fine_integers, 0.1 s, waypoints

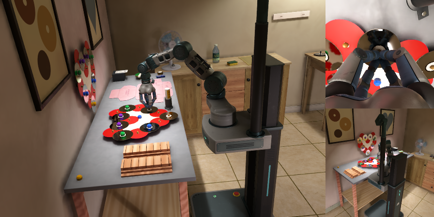R 471 -376 60, 0 0 -100, -31 95 0, 5, tips 0 -11 158, 12 0 158, 0 12 158, -12 0 158. Base. Camera 390 1329 793, -1 -91 -41, -100 5 -9
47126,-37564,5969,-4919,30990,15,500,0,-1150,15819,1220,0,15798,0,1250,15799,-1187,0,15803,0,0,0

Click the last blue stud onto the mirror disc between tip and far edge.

47307,-37176,6086,-4923,30992,-26,1387,0,-2209,15780,2090,0,15748,0,2110,15745,-2062,0,15757,-23,0,7
